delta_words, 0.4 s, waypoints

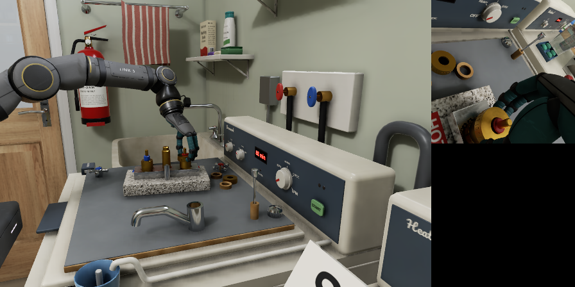R -81 235 785, -4 100 6, 61 8 -79, 34, tips 11 14 104, 21 60 105, 6 60 105. Base. Camera 335, 0 25 97, 100 0 0

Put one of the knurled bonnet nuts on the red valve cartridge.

R left 1 cw 7 close 14t503520496i499491498m499492498 B500500500
